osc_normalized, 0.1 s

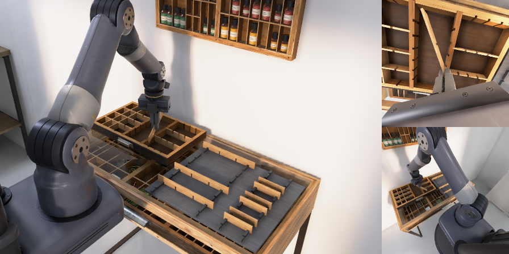R 554 146 66, -1 -1 -100, 46 -89 0, 3. Base. Camera -343 -670 780, 70 50 -51, 60 -80 3

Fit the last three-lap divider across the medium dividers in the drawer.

[0.007, 0.122, -0.003, 0.003, -0.003, -0.118, 1.00, 0.000, 0.000, 0.000]
